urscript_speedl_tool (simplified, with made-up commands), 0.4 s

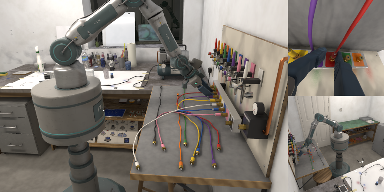R 339 431 1071, 70 71 9, 12 -24 96, 28. Base. Camera 1363, -2 38 92, 100 4 0

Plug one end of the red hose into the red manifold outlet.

speedl(in_tool([-0.012, 0.015, -0.011, 0.00, 0.00, 0.00]), a=5)
rq_move(175)
set_base([0.000, 0.000, 0.000])
